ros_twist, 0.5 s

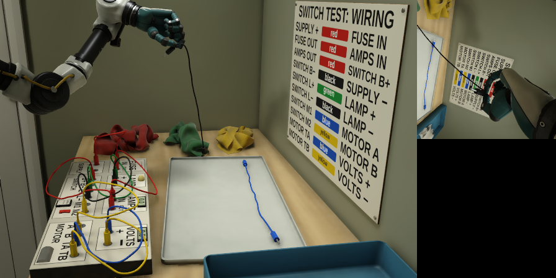R 480 -600 378, -41 -80 -45, 89 -46 0, 0, tips 17 38 106, 22 51 108, 7 44 67, -10 42 60, -22 40 54. Base. Camera -571 -1143 503, 87 38 -31, 40 -92 0

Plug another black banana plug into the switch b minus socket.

twist: {linear: {x: -0.171, y: 0.076, z: -0.085}, angular: {x: 0.00, y: 0.00, z: 0.00}}
gripper: {position: 0.000}
thumb: {thumb_x: 0.000, thumb_y: 0.007, thumb_z: -0.004}
index: {index_x: 0.001, index_y: -0.007, index_z: -0.005}
middle: {middle_x: 0.000, middle_y: 0.002, middle_z: -0.003}
ring: {ring_x: 0.000, ring_y: 0.002, ring_z: -0.006}
little: {little_x: 0.001, little_y: 0.000, little_z: -0.005}
cmd_vel: {linear: {x: 0.000, y: 0.000}, angular: {z: 0.000}}
